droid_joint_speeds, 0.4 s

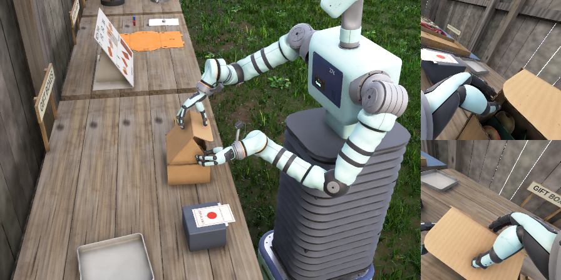R joints 49 35 -29 110 71 -111 106, 533 -106 176, -1 35 -94, 98 -19 -8, 67, tips 13 1 105, 18 79 106, 4 81 105. L joints 25 6 -42 98 -30 -68 163, 543 -3 112, 77 -59 -24, -61 -79 0, 7, tips 13 -30 105, 18 -49 106, 3 -48 107. Torso joints 259. Base. Camera 904 1167 1008, -27 -78 -56, -95 32 1

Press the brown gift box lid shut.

[-0.18, 0.00, -0.10, 0.21, -0.54, 0.21, -0.04, 0.23, 0.000, 0.018, 0.004, 0.000, -0.004, 0.001, 0.000, 0.001, 0.000, -0.28, 0.28, 0.03, 0.47, 0.10, -0.06, -0.18, 0.81, 0.000, 0.007, 0.000, 0.000, -0.010, -0.001, 0.000, -0.014, -0.003, 0.000, 0.000, 0.000, 0.000]
